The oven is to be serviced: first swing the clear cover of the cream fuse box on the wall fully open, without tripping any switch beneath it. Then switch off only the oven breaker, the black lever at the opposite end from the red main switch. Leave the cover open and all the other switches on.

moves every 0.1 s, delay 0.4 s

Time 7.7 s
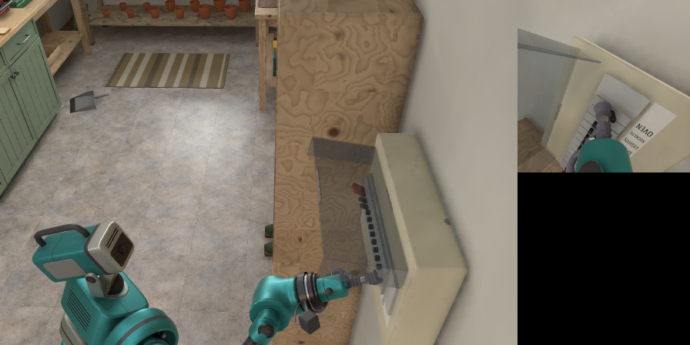C540 R544653368591459498530570435040e465728348

R459505505
R456509507
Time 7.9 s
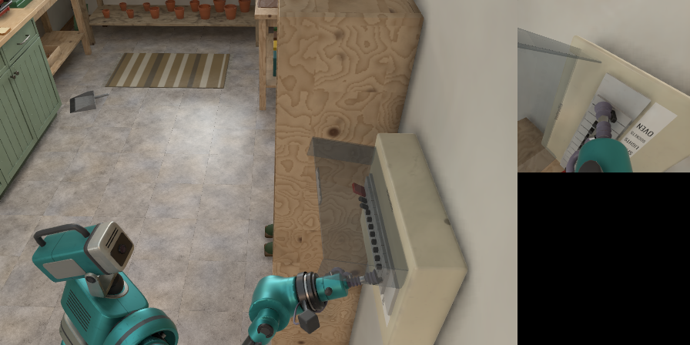C540 R543654368591459498530570435040e465728347

R457512508
R458514509
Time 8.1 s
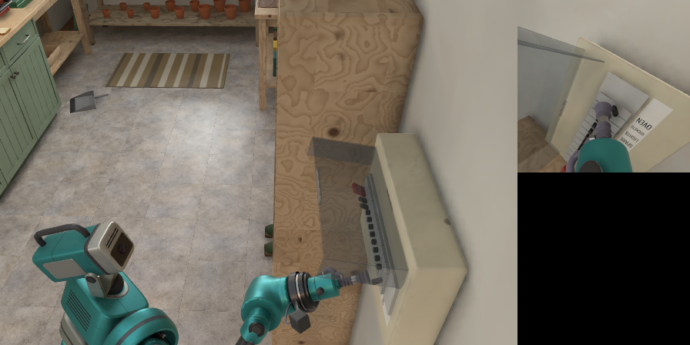C540 R537654369591459498530570435040e463730345

R461515509
R471513508
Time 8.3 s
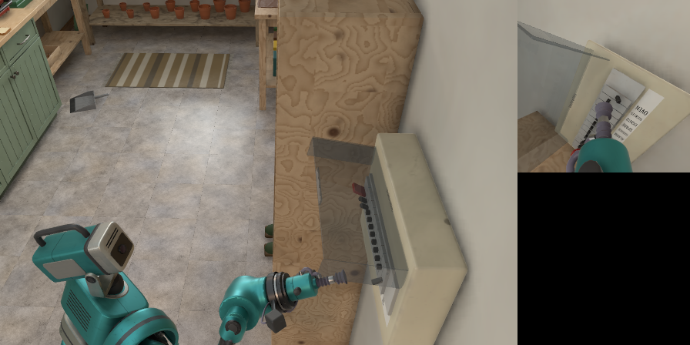C540 R524657370591459498530570435040e461734341

R483509505
R493504503
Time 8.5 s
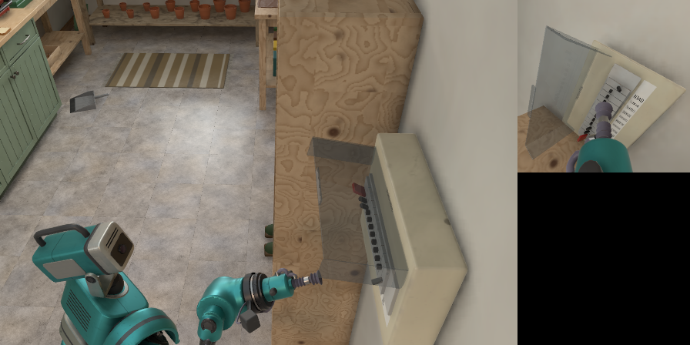C540 R517659372591459498530570435040e460737338

R498501501
hold
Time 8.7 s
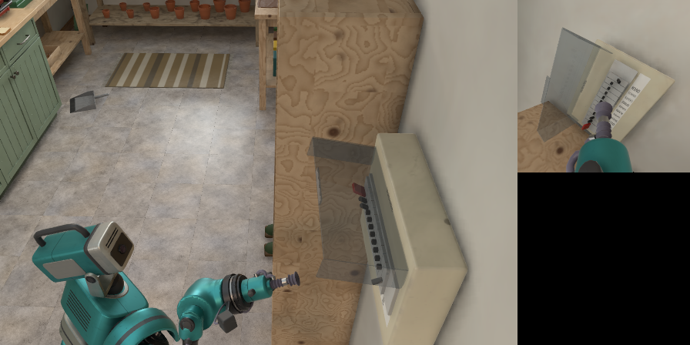C540 R510662373591459498530570435040e460740337

hold
hold
